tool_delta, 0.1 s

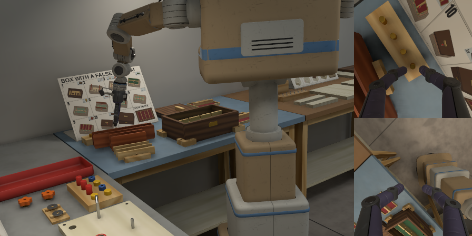R 502 308 1687, 0 100 0, -13 0 -99, 34, tips 0 -25 146, 0 25 147. L -305 494 1760, -21 98 -1, -4 0 100, 22, tips 0 20 146, 0 -19 147. Base. Camera 1381, -2 27 96, 100 7 0

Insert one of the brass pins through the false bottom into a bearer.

R500500500500500500501t500499501i500501500 L498500515500500500499i500500500 B500500500
